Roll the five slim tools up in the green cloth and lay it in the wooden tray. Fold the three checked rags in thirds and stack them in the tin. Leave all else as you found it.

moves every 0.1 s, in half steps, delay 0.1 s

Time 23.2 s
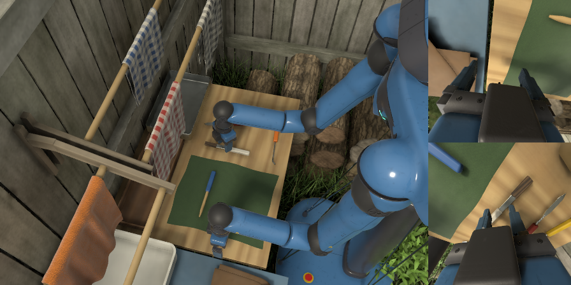C558 R496844465500600500449500586040e575795457 L492837362500600500528500596094e567802352

R525498566500534500500
R524498562502532499500
R523500558502530499500
R519500553500528500500
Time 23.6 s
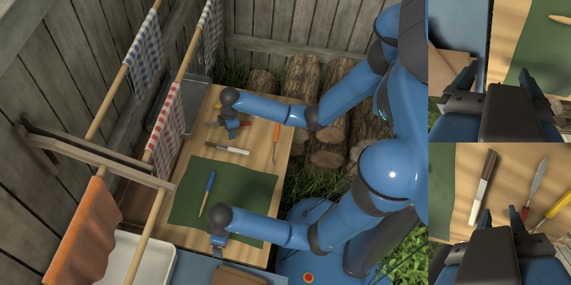C558 R502844481500600500476500597040e579797462 L492837362500600500528500596094e567802352

R518500549500526500500
R516498541500522500500
R514498533500518500500
R509500524502512499500
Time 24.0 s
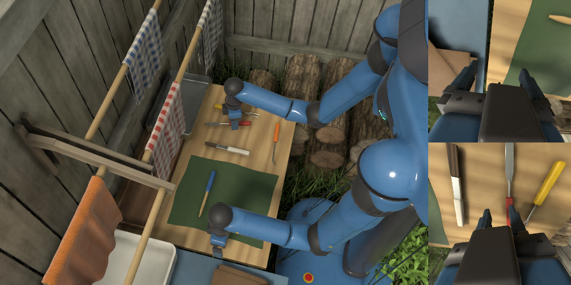C558 R505844490500600500492500600040e580797464 L492837362500600500528500596094e567802352

R507500517502508499500
R503504512500506500500
R502512508500504500500
R501520504
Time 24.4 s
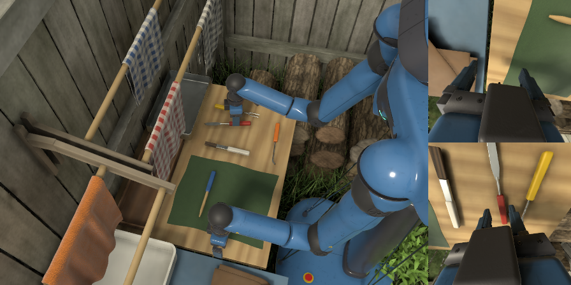C558 R507845495500600500500500600040e581797466 L492837362500600500528500596094e567802352

R501526504500502500500
R501528504500502500500
R502526501
R501520502500502500500
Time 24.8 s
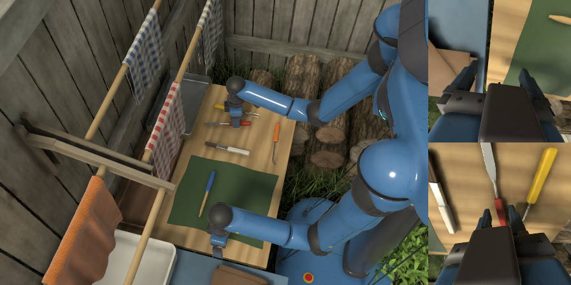C558 R507850495500600500502500600040e581797466 L492837362500600500528500596094e567802352

R501514502
R500506500
hold
R500500500500500500460
